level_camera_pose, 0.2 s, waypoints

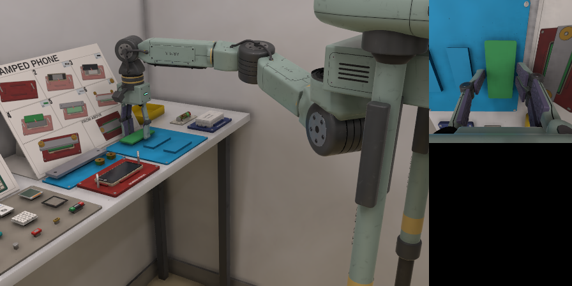R -239 480 1311, 0 100 0, -88 0 48, 56. Base. Camera 1332, -1 37 93, 100 2 0
R440620578500600500412500548056 B500500500

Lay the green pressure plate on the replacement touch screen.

R440620578500600500412500548043
